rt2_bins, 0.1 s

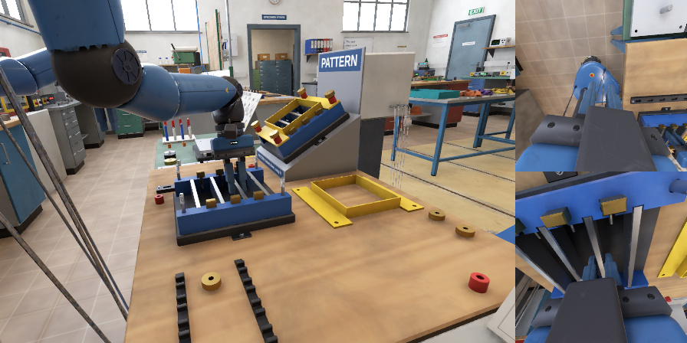R 386 -172 55, -13 -19 -97, 82 -58 0, 17. L 335 300 174, 1 0 -100, 64 -77 1, 22. Base. Camera -64 -588 313, 74 58 -34, 60 -80 -4

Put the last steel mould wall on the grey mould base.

0 128 128 128 128 128 128 196 128 128 128 128 128 128 196 128 128 128
